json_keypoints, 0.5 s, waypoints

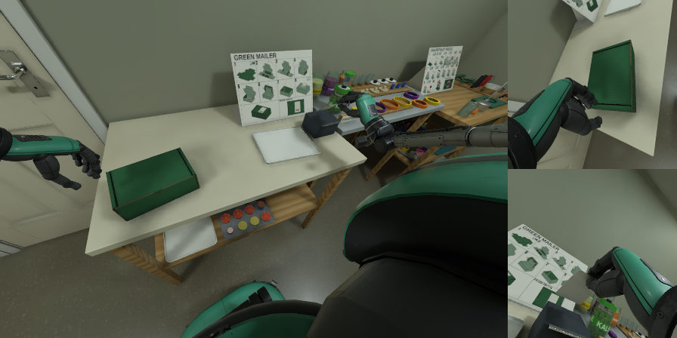R 488 -657 184, 92 -9 -39, 39 -5 92, 0, tips 14 42 123, 20 52 125, 4 54 125, -12 49 120, -28 50 110. L 530 164 144, -5 6 -100, -61 79 8, 24, tips 15 -27 125, 21 -67 126, 4 -66 125, -12 -67 122, -28 -69 109. Base. Head -30 42. Camera 129 -42 485, 55 -37 -75, -50 -87 7
{"right": {"points": [378.4, -645.4, 230.7, 484.4, -656.2, 174.6, 492.1, -657.2, 193.0], "thumb": [14.3, 42.4, 123.3], "index": [20.4, 52.5, 125.3], "middle": [3.9, 53.8, 125.1], "ring": [-12.3, 48.8, 120.2], "little": [-28.0, 50.0, 109.5]}, "left": {"points": [536.3, 155.9, 263.4, 517.0, 181.0, 145.6, 543.7, 146.0, 142.1], "thumb": [15.2, -27.3, 124.5], "index": [21.1, -66.6, 125.9], "middle": [4.1, -66.4, 125.2], "ring": [-12.2, -67.0, 121.8], "little": [-27.6, -69.3, 109.0]}, "base": [0.0, 0.0, 0.000], "head": [-0.524, 0.734]}

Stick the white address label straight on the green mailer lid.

{"right": {"points": [385.7, -514.8, 229.7, 492.6, -520.9, 174.7, 500.2, -521.4, 193.2], "thumb": [14.8, 54.1, 118.9], "index": [19.9, 43.0, 121.5], "middle": [4.1, 50.0, 123.3], "ring": [-12.7, 48.7, 120.7], "little": [-27.9, 50.0, 109.5]}, "left": {"points": [536.1, 156.1, 263.3, 516.7, 181.2, 145.5, 543.6, 146.1, 141.9], "thumb": [15.3, -27.8, 124.2], "index": [21.2, -67.3, 125.4], "middle": [4.1, -66.7, 125.0], "ring": [-12.2, -67.4, 121.8], "little": [-27.5, -69.6, 109.0]}}
